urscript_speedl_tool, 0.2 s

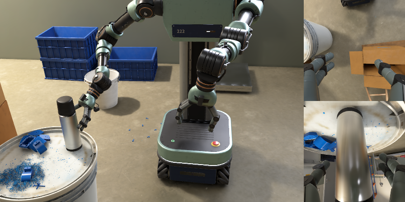R -397 774 1205, -55 56 -62, 74 -2 -68, 108, tips 0 -63 145, 12 62 147, -12 62 147. L 122 595 890, -16 98 11, 93 19 -32, 89, tips 0 54 145, 12 -53 147, -12 -53 147. Camera 1317, -2 49 87, 100 4 0

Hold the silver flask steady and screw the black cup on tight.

speedl(in_tool([0.055, -0.002, -0.079, 0.06, 0.00, 0.04]), a=5) # right
rq_move(35) # right
set_thumb([0.000, 0.000, 0.000]) # right
set_index([0.000, 0.000, 0.000]) # right
set_middle([0.000, 0.000, 0.000]) # right
speedl(in_tool([0.000, 0.000, 0.000, 0.00, 0.00, 0.00]), a=5) # left
rq_move(73) # left
set_thumb([0.000, 0.000, 0.000]) # left
set_index([0.000, 0.000, 0.000]) # left
set_middle([0.000, 0.000, 0.000]) # left
